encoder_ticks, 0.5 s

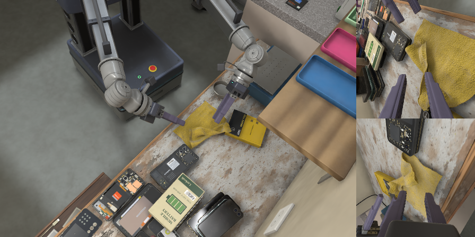R joints 23 106 131 48 -76 42, 758 -282 824, 51 57 -65, -74 -9 -66, 29. L joints -12 172 182 48 -70 42, 832 -170 829, 19 -76 -63, -55 45 -71, 29. Torso joints 490. Camera 1074 -638 1740, -31 35 -88, 65 76 7
2308,106,131,2596,1186,2526,29,1909,172,182,2596,1251,2526,29,490

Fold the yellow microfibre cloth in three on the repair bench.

2293,92,118,2577,1292,2504,29,1920,202,212,2618,1158,2396,29,490
